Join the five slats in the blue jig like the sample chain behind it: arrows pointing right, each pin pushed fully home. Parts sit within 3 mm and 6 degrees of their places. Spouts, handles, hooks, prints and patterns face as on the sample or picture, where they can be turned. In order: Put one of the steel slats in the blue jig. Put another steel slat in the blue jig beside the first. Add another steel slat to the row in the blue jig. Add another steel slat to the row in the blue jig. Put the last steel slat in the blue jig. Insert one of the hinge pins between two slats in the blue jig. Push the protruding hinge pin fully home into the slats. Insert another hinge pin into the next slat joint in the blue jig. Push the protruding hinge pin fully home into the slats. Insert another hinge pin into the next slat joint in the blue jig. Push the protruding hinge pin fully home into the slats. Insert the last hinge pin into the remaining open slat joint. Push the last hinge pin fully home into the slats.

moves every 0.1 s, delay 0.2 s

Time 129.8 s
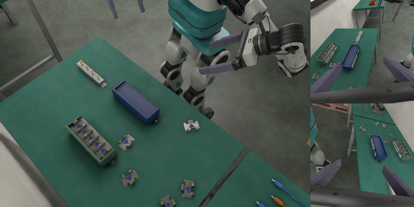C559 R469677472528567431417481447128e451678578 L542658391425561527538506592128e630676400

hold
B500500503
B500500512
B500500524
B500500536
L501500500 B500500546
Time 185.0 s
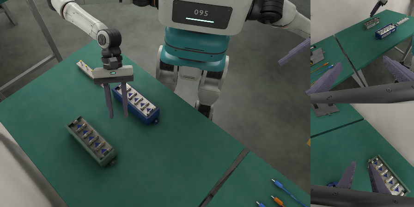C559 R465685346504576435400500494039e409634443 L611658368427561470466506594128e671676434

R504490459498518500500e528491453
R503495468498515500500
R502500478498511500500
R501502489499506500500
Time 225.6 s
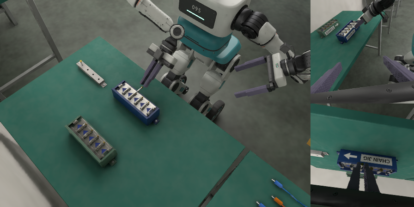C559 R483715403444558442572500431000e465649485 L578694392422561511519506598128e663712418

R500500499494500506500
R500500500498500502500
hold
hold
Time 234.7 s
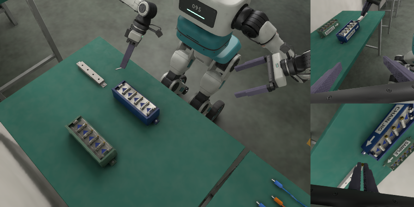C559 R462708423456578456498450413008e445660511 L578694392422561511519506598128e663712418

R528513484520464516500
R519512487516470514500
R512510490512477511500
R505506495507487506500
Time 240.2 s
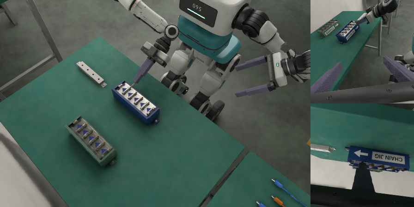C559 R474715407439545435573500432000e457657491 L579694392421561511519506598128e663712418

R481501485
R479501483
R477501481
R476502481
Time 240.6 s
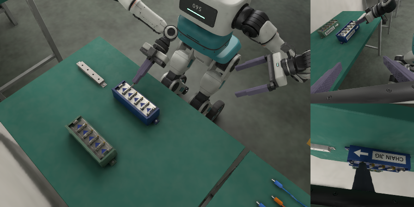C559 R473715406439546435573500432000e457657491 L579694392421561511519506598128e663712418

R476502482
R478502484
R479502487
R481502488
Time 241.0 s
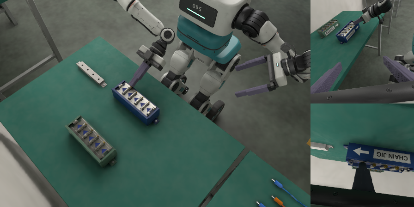C559 R469715402439546435573500432000e456658491 L579694392421561511519506598128e663712418

hold
hold
R493499498
R506496506499502501540
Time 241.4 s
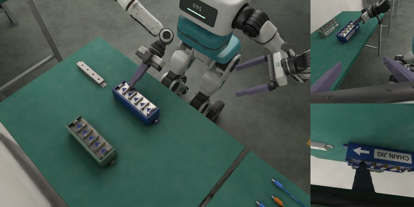C559 R469715401440546435573500432000e456658491 L579694392421561511519506598128e663712418

R518491509504501496540
R528484508509500492540
R529481506511500489538
R527483506512500488500
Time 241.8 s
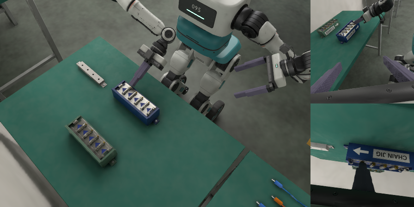C559 R472713403440549437572500431005e457656490 L578694391422561511519506598128e663712418

R523486505510500490500
R517490503508500493500
R508496502
R502499501501500499500
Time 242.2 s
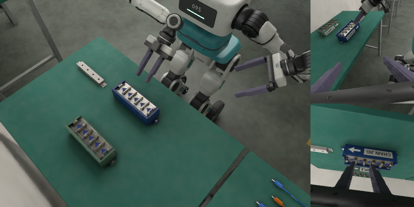C559 R482706406448566445572500431043e460650489 L578694392422561511519506598128e663712418

hold
hold
hold
hold
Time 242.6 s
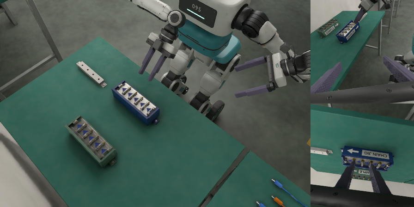C559 R486705406451571449572500431043e461649489 L578694392422561511519506598128e663712418

hold
hold
hold
hold
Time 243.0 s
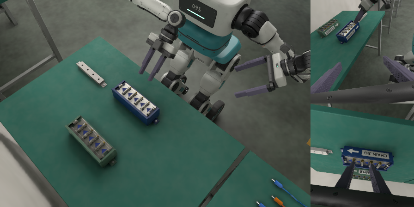C559 R486705406451571449572500431043e461649489 L578694392422561511519506598128e663712418

hold
hold
hold
hold
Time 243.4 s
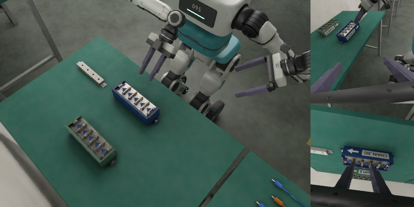C559 R486705406451571449572500431043e461649489 L578694392422561511519506598128e663712418

done
